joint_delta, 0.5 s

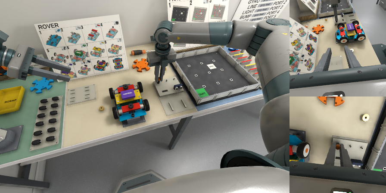R joints 85 43 -94 103 -95 83 59, 604 -236 49, 0 0 -100, 1 -100 0, 15. L joints 93 56 -99 98 -43 54 -67, 612 178 188, 0 -78 -62, -100 0 0, 46. Torso joints 653. Base. Camera 127 -20 584, 57 -17 -80, -27 -96 0

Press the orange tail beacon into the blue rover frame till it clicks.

R534486520579530540589485 B500500500
